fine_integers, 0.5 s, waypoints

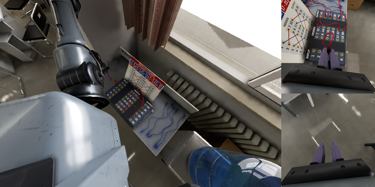R -278 33 820, -51 5 -86, -2 100 7, 24. L 40 521 1044, 33 -55 -77, -88 -46 -4, 10. Base. Head 74 69. Camera 175 54 1746, 10 35 -93, 96 -27 0
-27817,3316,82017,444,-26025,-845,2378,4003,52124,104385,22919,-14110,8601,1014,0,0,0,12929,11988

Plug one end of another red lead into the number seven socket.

-27819,3314,82022,443,-26020,-844,2378,15603,46082,98774,22676,-10385,11865,49,-15,-8,-1,12928,11989
